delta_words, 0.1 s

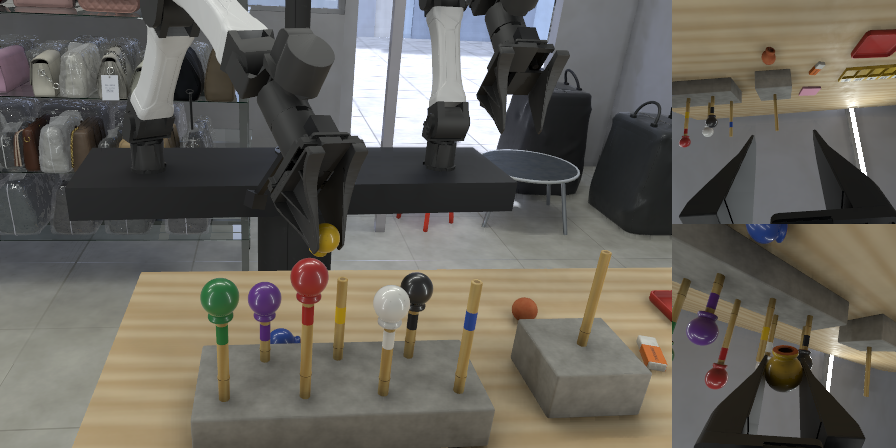R 3 300 613, 44 56 -71, 81 11 58, 33. L 293 217 878, 12 60 -79, 99 0 15, 58. Camera 1252, 2 41 91, 100 -5 0

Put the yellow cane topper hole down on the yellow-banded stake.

R right 3 up 11 near 16 tipnear 6 cw 3 tipright 5 close 10 L tipaway 0
